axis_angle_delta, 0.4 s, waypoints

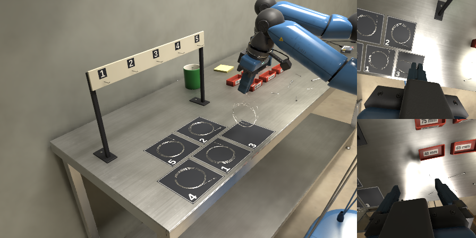R 529 -33 132, 0 0 -100, 0 -100 0, 94. L 454 221 154, 33 -3 -94, 0 -100 3, 5. Base. Camera 2 996 553, 61 -62 -49, -74 -67 -7

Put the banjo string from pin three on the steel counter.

right position: 0.0 0.0 -0.1
left position: -0.1 -1.4 -7.0; rotation: 0.10 0.99 -0.08 14.2; gripper: 0.7
base: 0.0 0.1 0.0
